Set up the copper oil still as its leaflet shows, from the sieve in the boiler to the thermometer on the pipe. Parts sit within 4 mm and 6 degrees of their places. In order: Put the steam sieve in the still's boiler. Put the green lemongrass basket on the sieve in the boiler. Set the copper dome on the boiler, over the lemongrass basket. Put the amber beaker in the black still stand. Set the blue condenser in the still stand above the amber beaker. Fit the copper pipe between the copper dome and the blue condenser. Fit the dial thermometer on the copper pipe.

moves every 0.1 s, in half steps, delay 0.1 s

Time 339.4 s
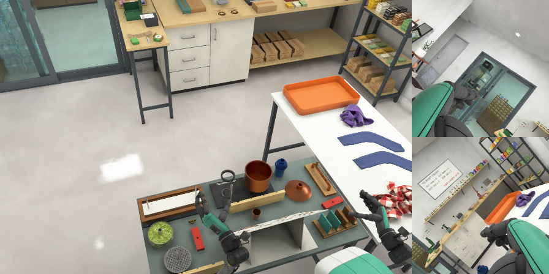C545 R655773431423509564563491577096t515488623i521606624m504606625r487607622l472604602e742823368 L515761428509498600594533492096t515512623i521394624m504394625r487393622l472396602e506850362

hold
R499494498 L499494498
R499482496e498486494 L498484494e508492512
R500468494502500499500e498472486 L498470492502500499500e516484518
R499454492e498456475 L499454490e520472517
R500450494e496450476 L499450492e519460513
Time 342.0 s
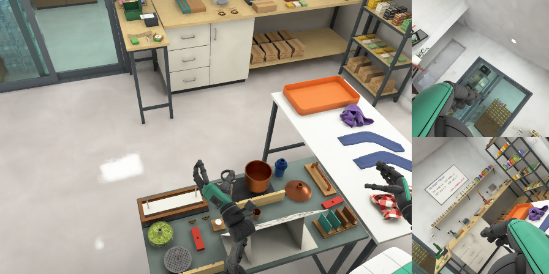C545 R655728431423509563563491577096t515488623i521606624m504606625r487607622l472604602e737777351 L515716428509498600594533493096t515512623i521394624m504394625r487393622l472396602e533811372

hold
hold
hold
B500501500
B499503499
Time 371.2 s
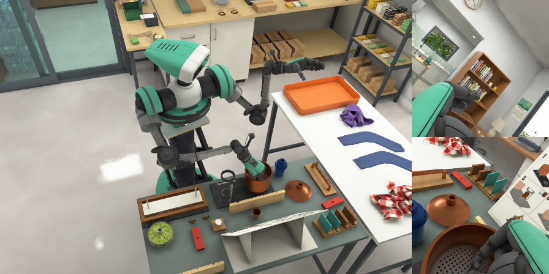C545 R575831517518595524577501436003t515532625i516557626m506545563r490543556l478542551e463790506 L631716574553498415420533449096t515512623i521394624m504394625r487393622l472396602e583811606

R494472494t500498500i499502500e494496496
R483466487t500495500i499507500m500500502r500499501l500499501
R472464479t500490500i499512500r500499502
R452462467t500486500i500516500m500499507r500498506l501498505
R432462457t500485499i500516499m500499504r500499504l501499504
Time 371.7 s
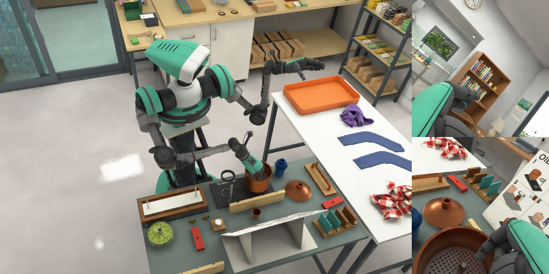C545 R571824514518595523577501436015t515525625i515566626m506545565r490542557l478541552e460789504 L631716574553498415420533449096t515512623i521394624m504394625r487393622l472396602e583811606

R414466448500506500500t500491499m500498505r500499507
R404472445500514500500t500497500m500500505l500500502
R398480444500530500500m500500505r500499503
R396490445501546502500r500500502l500500502
R397498447501556502500
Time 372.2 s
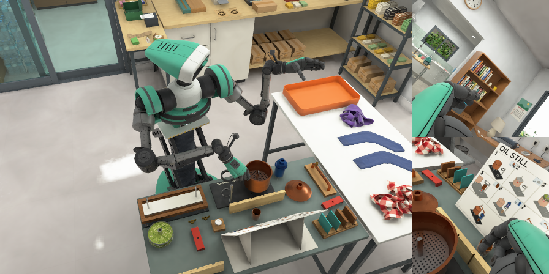C545 R549817500522595520567500426032t515514624i515579625m506543573r490540565l478540557e440786498 L631716574553498415420533449096t515512623i521394624m504394625r487393622l472396602e583811606

R397502447501558502500l500500502e424506505
R395508448500558500500
R395512448500558500500
R396518450501560502500
R397522449501560502500
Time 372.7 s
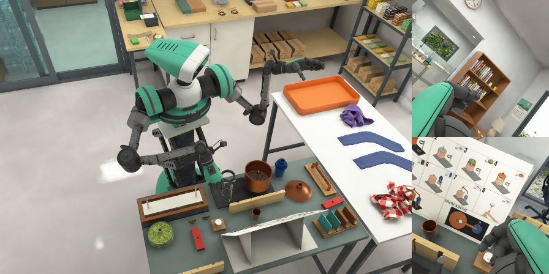C545 R523818486529595507524500403032t515514625i515579625m506543574r490541566l478540559e420786499 L631716574553498415420533449096t515512623i521394624m504394625r487393622l472396602e583811606

R397524449501560502500
R397526449501558502500
R398528451501558502500
R400530450498560501500
R401532452498560501500
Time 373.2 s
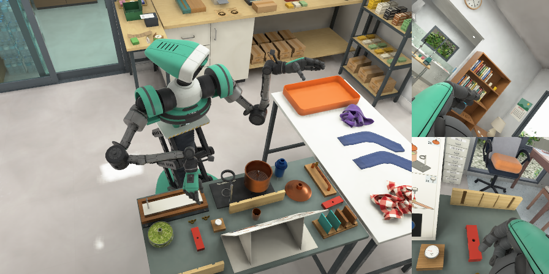C545 R498824473529595493474501403032t515514625i515579625m506543574r490541566l478540559e406786503 L631716574553498415420533449096t515512623i521394624m504394625r487393622l472396602e583811606

R401532452501558502500
R401534452501558502500
R402534451501558502500
R402536451501558502500
R403536453501558502500
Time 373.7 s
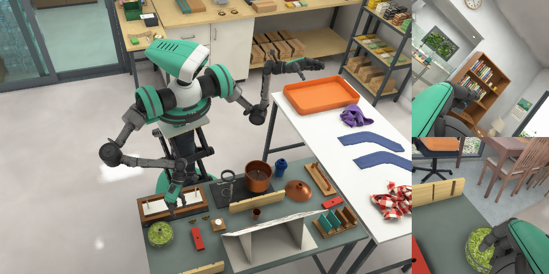C545 R473833460522596480431501428032t515514625i515579625m506543574r490541566l478540559e398786507 L631716574553498415420533449096t515512623i521394624m504394625r487393622l472396602e583811606

R408534456499554503500
R420530461499548503500
R438522470500538500500
R455514479500526500500
R475506489500514500500
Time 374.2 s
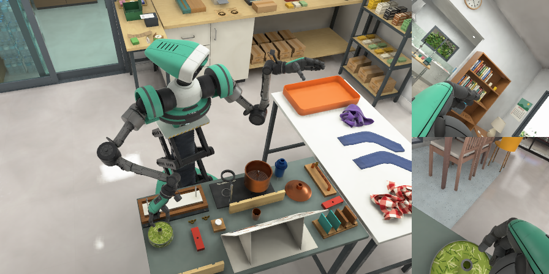C545 R452840450511596473407501463032t515514625i515579625m506543574r490541566l478540559e395787509 L631716574553498415420533449096t515512623i521394624m504394625r487393622l472396602e583811606

hold
R500500500
hold
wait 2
R501518497t500503500i500498500
R503534495t500505500i500495500
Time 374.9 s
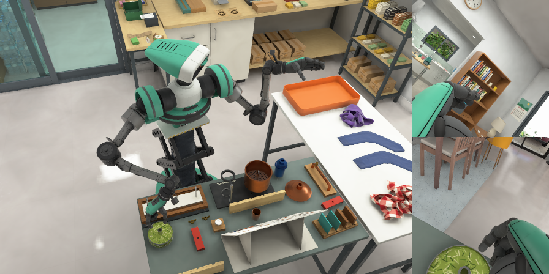C545 R451841449511596473406500465032t515514625i515579625m506543574r490541566l478540559e395787509 L631716574553498415420533449096t515512623i521394624m504394625r487393622l472396602e583811606

R504542494
R504534492t500505500i500496500
R502528493t500504500i500496500
R503524495t500504500i500496500
R501516497t500504500i500496500
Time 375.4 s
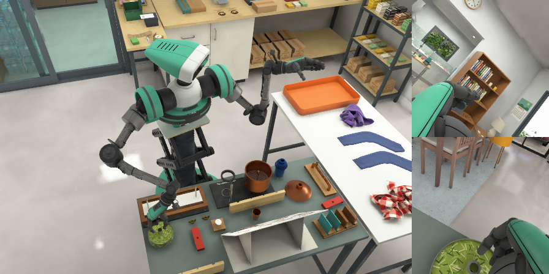C545 R452850447511596473406500465021t515522625i515572625m506543574r490541566l478540559e398790509 L631716574553498415420533449096t515512623i521394624m504394625r487393622l472396602e583811606

Rt500505500i500496500
R500500500t500505500i500496500
Rt500505500i500496500
Rt499505500i499496500
Rt499500499i499496500
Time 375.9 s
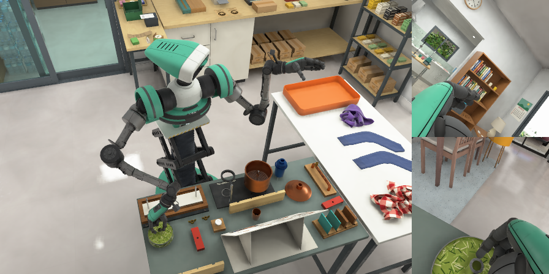C545 R452851447511596473406500465012t516528625i516567625m506543574r490541566l478540559e398790509 L631716574553498415420533449096t515512623i521394624m504394625r487393622l472396602e583811606

Ri500496500
Rt500499500i501495500
Rt500499500i500495500
Rt500499500i500497500
Rt500504499i500497499
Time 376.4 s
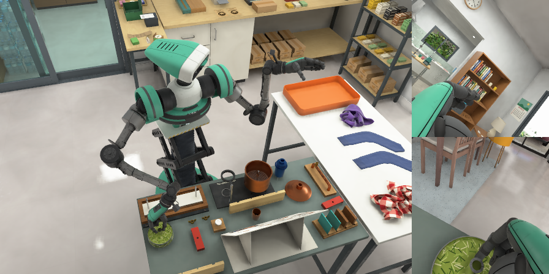C545 R452851447511596473406500465010t515527624i515561626m506543574r490541566l478540559e398790509 L631716574553498415420533449096t515512623i521394624m504394625r487393622l472396602e583811606

Rt501509498i501493497m500500497r500500497l501500498
Rt501513497i502489496
Rm500500497r500500497l501501497
Rt501512497m500500497r500500497
Ri502489496m500500497l500500498
Rm500500497r500500497l500500498
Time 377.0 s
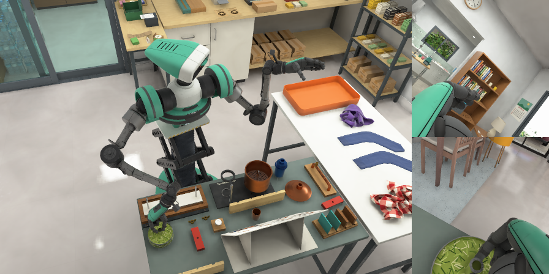C545 R452851447511596473406500465007t515530624i516560625m506544570r490541562l479540556e398790509 L631716574553498415420533449096t515512623i521394624m504394625r487393622l472396602e583811606

Rm500500497r500500497l500500498
hold
Ri501489497m500500497r500501497l500501498
hold
Rt502512497m500500497l500501498 Li499500500m500507500r500502500
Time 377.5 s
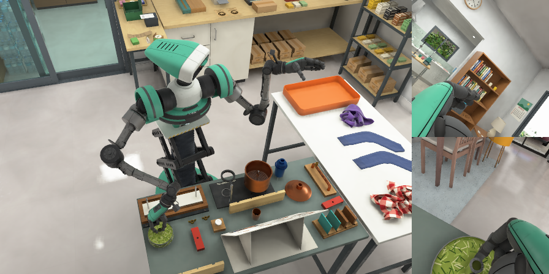C545 R452851447511596473406500465007t515530624i516560625m507544565r490541558l478541552e398790509 L631716574553498415420533449096t515512623i521394624m504394625r487393622l472396602e583811606

Rm500501498r499501499 Li497500500m500533494r500520501l501508504
Li495500500m501555473r501552487l503537506
Li495500500m502550457r502562457l507561486
Rr500501499 Lm502527461r502541447l506553460
Ll505526456
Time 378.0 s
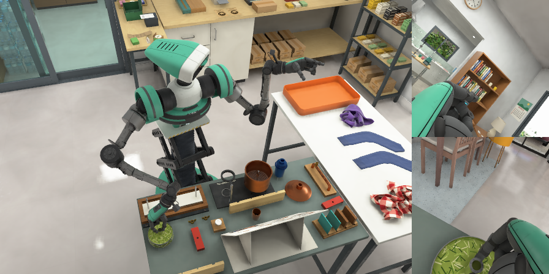C545 R452851447511596473406500465007t515530624i516560625m507545563r490542556l478542551e398790509 L631716574553498415420533449073t515512623i515395624m506455585r489459583l478457589e583811606

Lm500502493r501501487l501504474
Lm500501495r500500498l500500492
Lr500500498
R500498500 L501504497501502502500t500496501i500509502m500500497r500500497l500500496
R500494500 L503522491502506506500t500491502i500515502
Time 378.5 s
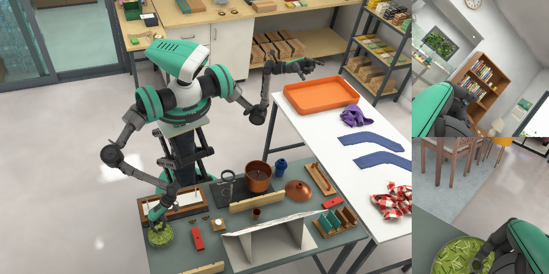C545 R452851447511596473406500465007t515530624i516560625m507545563r490543556l478542551e398790509 L631716574553498415420533449072t515512623i515395624m506457575r490460568l479462563e583811606

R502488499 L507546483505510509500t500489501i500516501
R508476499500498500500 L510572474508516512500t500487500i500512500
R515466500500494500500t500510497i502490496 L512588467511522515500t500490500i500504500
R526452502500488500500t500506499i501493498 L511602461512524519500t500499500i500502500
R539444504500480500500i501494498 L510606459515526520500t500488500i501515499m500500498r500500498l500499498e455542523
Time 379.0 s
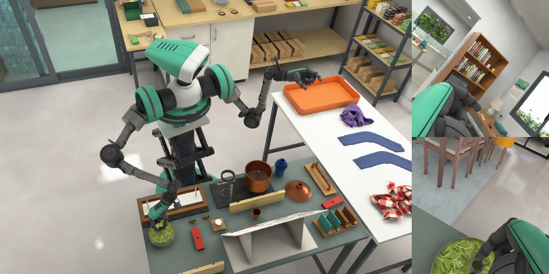C545 R454846447511596473407500463007t515530624i516560625m507545563r490543556l478542551e398790508 L633732567542508409412527462046t515496625i515414626m506456575r490460566l479461560e576818607

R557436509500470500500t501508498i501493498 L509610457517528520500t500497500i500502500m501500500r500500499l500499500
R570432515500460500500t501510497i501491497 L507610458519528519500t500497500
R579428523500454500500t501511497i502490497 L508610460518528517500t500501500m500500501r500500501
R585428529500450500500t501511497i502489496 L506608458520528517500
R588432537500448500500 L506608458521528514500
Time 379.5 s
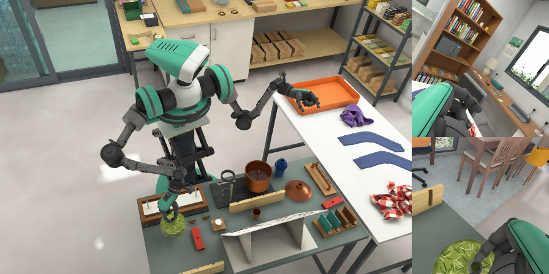C545 R470830451519596478423500436007t515530624i516560625m507545563r490543556l478542551e400786505 L634760556517526405402516487040t515491625i515416626m506456574r490460566l478460560e565827613

R589436543499448498500t501512497i501488496 L506610458523530514500
R589442549499448498500 L507610458523530512500
R592444552499448498500 L506610458523530512500
R592450557500448500500 L505610456524530509500
R592454559500448500500 L505610456521528508500
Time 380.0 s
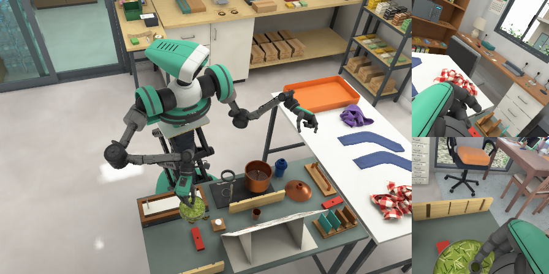C545 R493815463527596488459500409007t514530624i516560625m507545563r490543556l478542551e406783502 L634788545489544411401505515040t515491625i515416626m506456574r490460566l478460560e562830619

R593460560500448500500 L503610457514520506500
R594464562502448499500 L502612460507510502500
R592468565501448497500 L500612460
R592472565499448498500 L502614460502500499500
R595474566499450498500 L502612460
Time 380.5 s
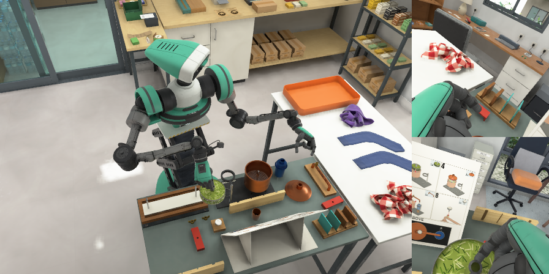C545 R519806481529596502507500400007t514530624i516560625m507545563r490543556l478542551e420781497 L634819534476551417404500528040t515491625i515416626m506456574r490460566l478460560e556832620

R597480566500450500500 L502612461
R599484567502448499500 L503604463e483506493
R599488565502448499500 L502590468e501500508
R599492565499448498500 L503570476e505498509
R599496565499450498500 L502548487e503500503
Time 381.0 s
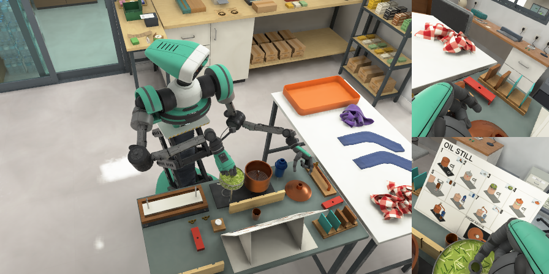C545 R541803496525596514545501411007t514530624i516560625m507545563r490543556l478542551e434780496 L635842525476551418404500528040t515491625i515416626m506456574r490460566l478460560e553833619

R600502562499452498500 L502522493500498500500
R599508559501458497500
R593514554501468497500
R583518549500478500500t502512496e574508527
R570522541500486500500
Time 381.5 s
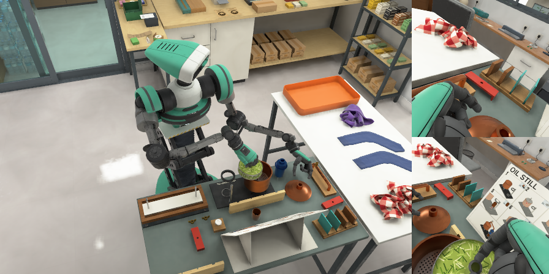C545 R564805512519596522574500433007t514530624i516560625m507545563r490543556l478542551e454780499 L635846524477551417404500527040t515491625i515416626m506456574r490460566l478460560e554833619

R554526531
R535530516499498498500
R520526508
R507518502
R503510501
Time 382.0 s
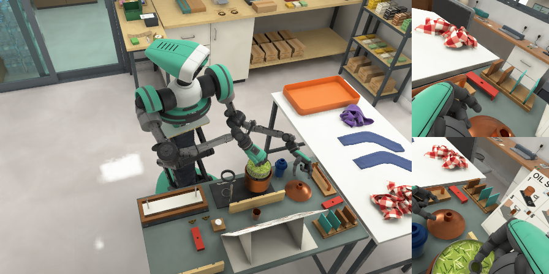C545 R575811518518596522577500437006t515530624i516560625m507545563r490543556l478542551e465782505 L635846524477551417404500527040t515491625i515416626m506456574r490460566l478460560e554833619

hold
hold
hold
hold
R499498498
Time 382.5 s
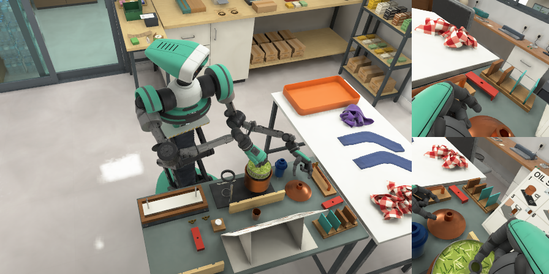C545 R575812518519596522577500436006t515530624i516560625m507545563r490543556l478542551e465783505 L635846524477551417404500527040t515491625i515416626m506456574r490460566l478460560e554833619

R499498496
R500500494
R499506496
R498514501499500498500
R497522503
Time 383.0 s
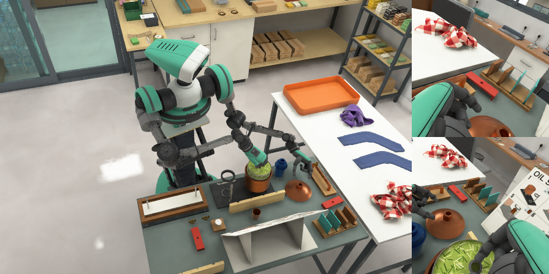C545 R575813517519596522577499436006t515531624i516560625m507545563r490543556l478542551e464783505 L635846524477551417404500527040t515491625i515416626m506456574r490460566l478460560e554833619

R497534503499500498500
R498558501498500501500
R500576500
R498574501
R500552500
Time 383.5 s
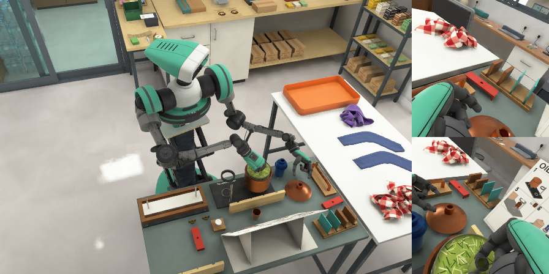C545 R575824517520596521577498436006t515531623i516560625m507545563r490543556l478542551e463787505 L635846524477551417404500527040t515491625i515416626m506456574r490460566l478460560e554833619

R498528501499500498500
R498516501
hold
R500502500
hold
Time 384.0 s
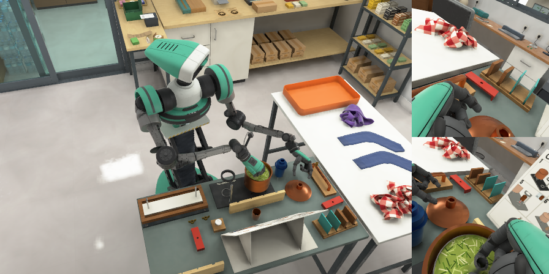C545 R575830517520596521577498436006t515531623i516560625m507545563r490543556l478542551e462791506 L635846524477551417404500527040t515491625i515416626m506456574r490460566l478460560e554833619

hold
hold
R501502502497500503500
R503506503494502506500
R504510505490502507500
R504510505490500507500
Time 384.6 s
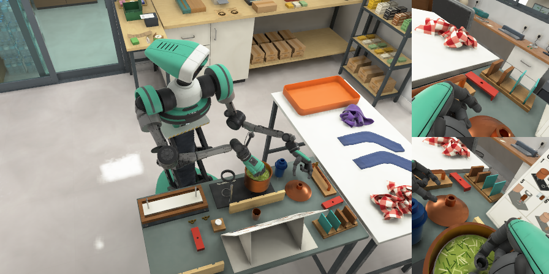C545 R575831517518597518577498436006t515531623i516560625m507545563r490543556l478542551e463790507 L635846524477551417404500527040t515491625i515416626m506456574r490460566l478460560e554833619

R504512505490500507500
R503510501492500507500
R501508502
R500506500
hold
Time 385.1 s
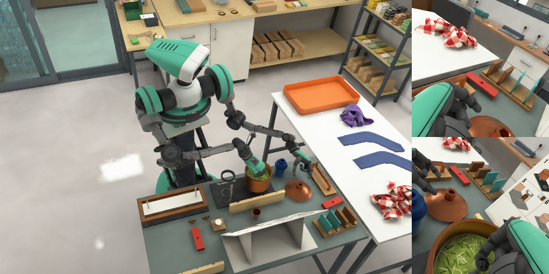C545 R576834518513598512577498436006t515531623i516560625m507545563r490543556l478542551e467789508 L635846524477551417404500527040t515491625i515416626m506456574r490460566l478460560e554833619

hold
hold
Rt500506499i501494498 L494510483t500496500i500504500
R498496501t500501500i500499500 L491518465
Rt500499500i500501500 L488522457t500496500i500505500
R500492500t500499500i500502500 L490520463t500497500i500505500
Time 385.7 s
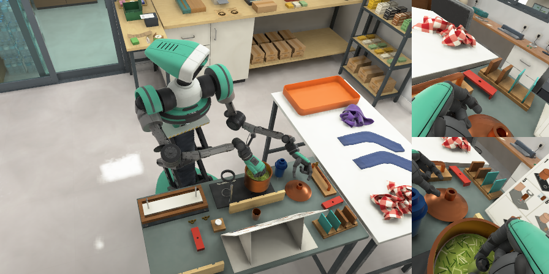C545 R575834518513598512577498436008t515530624i515561625m507545563r490543556l478542551e466789508 L634849520477551417404500527035t515488625i515419626m506456574r490460566l478460560e554833616

R497482499t500498500i500502500 L490518470t500497500i500505500e506500492
R496468495503502497500t500498500i499503500 L492516475t500497500i500505500e514498504
R491458480508504493500t500491500i499510500m500500502r500500503l501498502 L496510487t500496500i500505500e513498506
R488450464517506486500t500486500i500515500m500499507r500499504l501497503 Lt500496500i500506500
R486452437524510482500t500482500i500518500m500500505r500498507l500498505e457506482 Lt500495500i500506500
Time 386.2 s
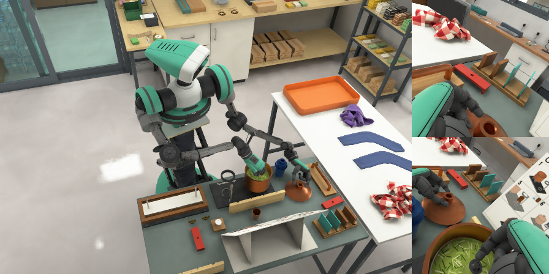C545 R575828515516597515576497435018t515523624i515568625m507544564r490542558l479540552e463788505 L633852513477551417404500527027t515483625i515427626m506456574r490460566l478460560e555832615

R491460413528512476500t500481500i500518500m500500506 Lt500495500i500506500
R497476392529514474500t500488500i500513500m500500505r500501503l500500502 Lt500495500i500506500
R504490383531514471500r500500502l501500502 Lt500495500i500506500
R508510388531514471500m500500503r500500502 Lt500494500i500506500
R509524398527514472500r500499502 Lt500495499i500505499
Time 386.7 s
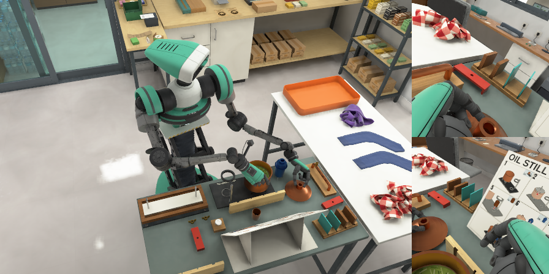C545 R574820495536587533569499428048t515503624i515590626m507544573r490541564l478539557e455790503 L632852513477551417404500527018t515478625i515434626m506456574r490460566l478460560e555832615

R508532426518512477500l500500502 Lt500488497i501511496m500500497r500499498l501500498
R506530454510508486500 Lt501481495i503518494r500500497
R504520480504504492500r500500501 Lt501480494i503518493m500500497r500500497l501500497
R502508493 Lt501479494i503519493m500500497r500500497
Li503519494m500500497r500500497l500500498
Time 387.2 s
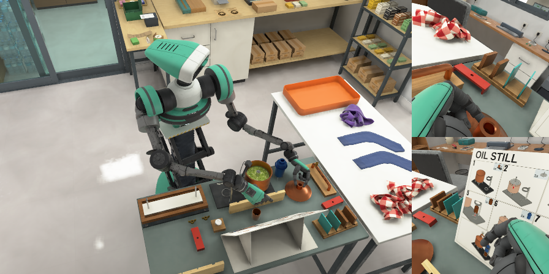C545 R577826479552574542563500422049t515503624i515590626m507544574r490540566l479539559e456795505 L632852513477551417404500527015t515476624i515436625m506456571r490460563l479460557e555832615

Lm500500497r500500497l500500498
Lt502480495m500500497r500500497l500500498
hold
Li503520493m500500497r500499497l500499498
R501500502
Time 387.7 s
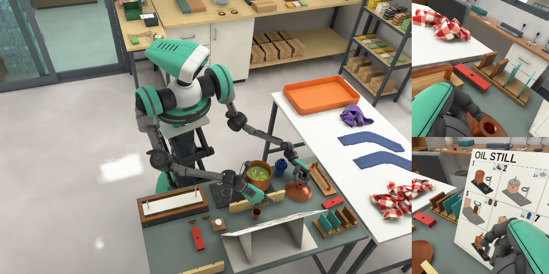C545 R577826479552574542563500422049t515503624i515590626m507544574r490541566l479539559e456795505 L632852513477551417404500527015t515475624i515435626m506456567r490460559l479460554e555832615

Lm500500497l500499498
hold
Lm500499498r500499499l500499498
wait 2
L500492500r499499499
L498484501
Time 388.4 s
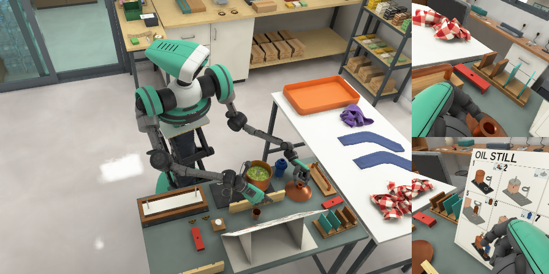C545 R577826479552574542563500422049t515503624i515590626m507544574r490541566l479539559e456795505 L632852513477552418404500527015t515475624i515436626m506455563r490458556l478458551e555832615

L496466501
L492448501
L486424502
L478408505500504500500
L468396506500508500500
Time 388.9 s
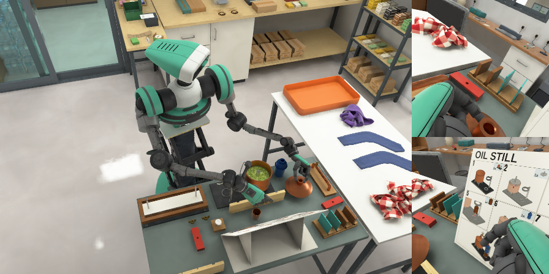C545 R577826479552574542563500422049t515503624i515590626m507544574r490541566l479539559e456795505 L631841514477552417404500527015t514475624i515436626m506455563r490458556l478458551e555833615

L458394507500514500500
L446396507498520501500
L435404508498528501500
L421416509500536500500
L411428510500540500500
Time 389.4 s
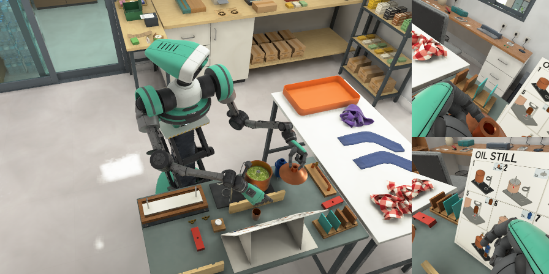C545 R577826479552574542563500422049t515503624i515590626m507544574r490541566l479539559e456795505 L615814516462552423410500544015t514475624i515436626m506455563r490458556l478458551e559831618

L400446509501540502500
L393462507499540503500
L392482505498540501500
L396496502498536501500
L410510502501530502500
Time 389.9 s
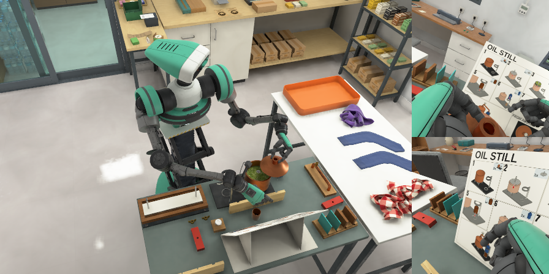C545 R577826479552574542563500422049t515503624i515590626m507544574r490541566l479539559e456795505 L589806518440552439429501570015t514475624i515436626m506455563r490458556l478458551e559831621

L427518500501522502500
L449522499500516500500t504480495r500499500
L466522500
L484516501
L492510501
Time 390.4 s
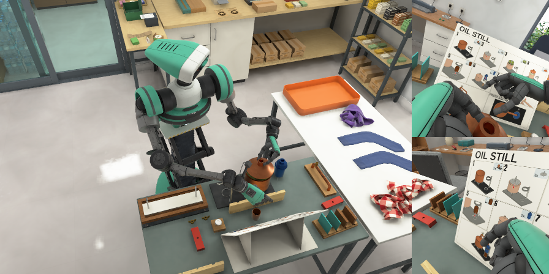C545 R577826479552574542563500422049t515503624i515590626m507544574r490541566l479539559e456795505 L577811518433552447438500578015t515475625i515436626m506455563r490457556l478458551e555832624

hold
hold
hold
hold
hold
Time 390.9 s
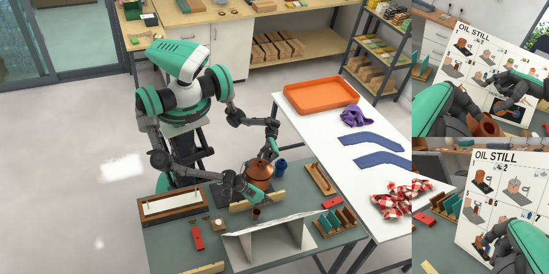C545 R577826479552574542563500422049t515503624i515590626m507544574r490541566l479539559e456795505 L577812518433552447438500578015t515475625i515436626m506455563r490457556l478458551e554833624

hold
L499498503
hold
hold
hold
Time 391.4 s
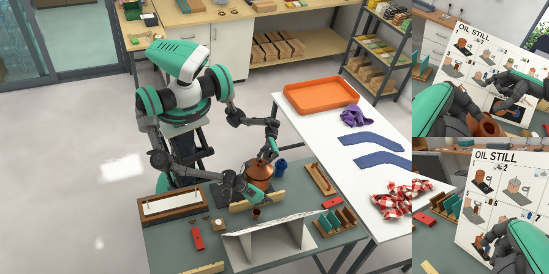C545 R577826479552574542563500422049t515503624i515590626m507544574r490541566l479539559e456795505 L576812519433552447438500578015t515475625i515436626m506455563r490457556l478458551e554833624

L502498499504500505500
L504500501509500510500
L504502501513500513500
L504504501512500511500
L503506501507500508500
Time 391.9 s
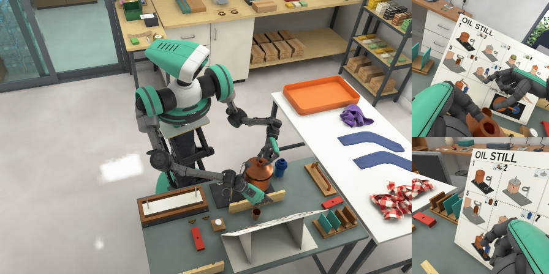C545 R577826479552574542563500422049t515503624i515590626m507544574r490541566l479539559e456795505 L577813519429550450438490578015t515475625i515436626m506455563r490457556l478458551e557832623

L501508502
L502510499
L503506495
L504502494
L504500494
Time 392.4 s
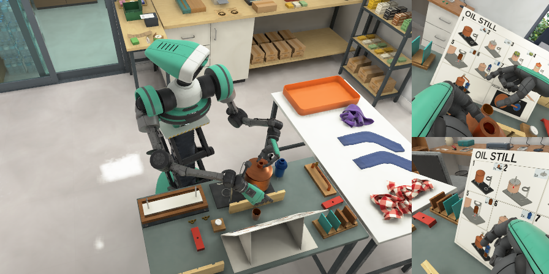C545 R577826479552574542563500422049t515503624i515590626m507544574r490541566l479539559e456795505 L578815518429550451438488578015t515475625i515436626m506455563r490457556l478458551e557832622

L501500497499500496500
L498500501496500495500
L496504506491500492500e479508507
L494508508487500492500
L492510509489500491500
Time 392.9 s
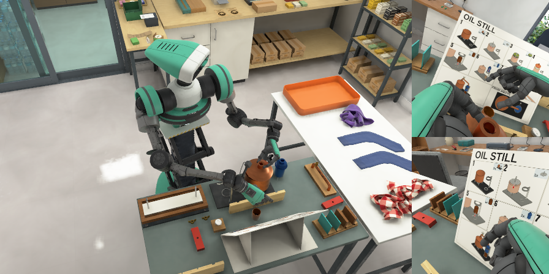C545 R577826479552574542563500422049t515503624i515590626m507544574r490541566l479539559e456795505 L578815518430550449438494578015t516475625i515436626m506455563r490457556l478458551e555832623

L494508508491500492500
L497504505
hold
hold
R491514490 Lt501485496i502515495
R479530480502500499500 L501496502t500495499i500505499
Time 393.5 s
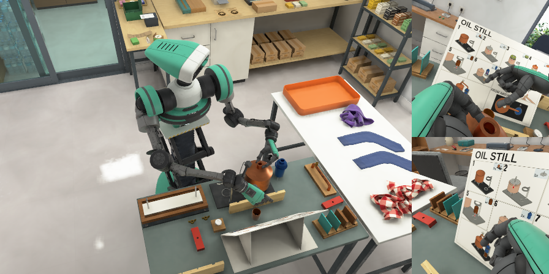C545 R577826479552574542563500422049t515503624i515590626m507544574r490541566l479539559e456795505 L577817519433551446438500578015t516476625i515436625m506455563r490457556l478458551e551834626

R464550467504500499500 Lt500501500i500499500
R456562462503500497500 L503494503t500501500i500499500
R451566457503502497500 L511490509t501501500i501498500
R452562461 L520486517t500502500i500498500
R460548469 L533488525t500505500i500493500m500501502r500501501l500501501
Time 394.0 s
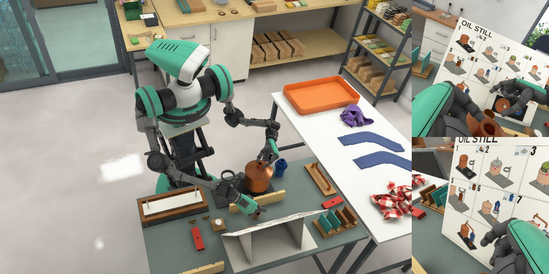C545 R569838471553573543563500422049t515503624i515590626m507544574r490541566l479539559e451799506 L578816520433551446438500578018t515478625i515434626m506455563r490457556l478458551e552834626

R472534478 L547492535500498500500t500509500i500489500m500501505r500500503
R486516488 L566500548504490494500t500513500i500485500m500502507r500501504l501502505
R494506496 L580506558511480488500t500510500i500488500m500501507r500503504l501501503
L586508559514474485500t500505500m500500506r500502506l501501506
L582506553513474487500
